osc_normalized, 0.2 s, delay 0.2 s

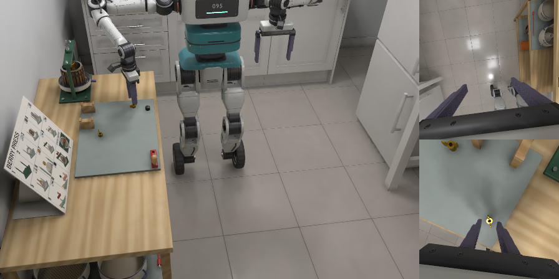R 325 -431 64, 0 1 -100, -96 -29 -1, 44. L 492 181 335, 0 0 -100, 0 -100 0, 128. Base. Camera 2125 -373 1354, -74 13 -66, 16 99 1

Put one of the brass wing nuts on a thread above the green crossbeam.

[-0.006, 0.002, -0.088, -0.010, 0.014, 0.004, 0.32, 0.000, 0.000, 0.000, 0.000, 0.000, 0.000, -1.00, 0.000, 0.000, 0.000]
